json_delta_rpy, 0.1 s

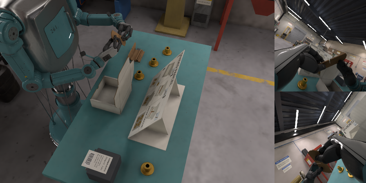R 376 84 249, -6 98 19, 94 -1 33, 0, tips 15 39 125, 21 52 126, 4 54 125. L 394 149 205, 2 -100 -8, -94 1 -34, 0, tips 15 -38 124, 21 -53 125, 4 -54 126. Base. Camera 772 -843 1057, -18 60 -78, 96 27 -1

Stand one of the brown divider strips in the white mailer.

{"left": {"grip": 0.03, "thumb": {"thumb_x": -0.1, "thumb_y": 2.1, "thumb_z": -0.1}, "middle": {"middle_x": -0.1, "middle_y": -1.8, "middle_z": 0.0}}}
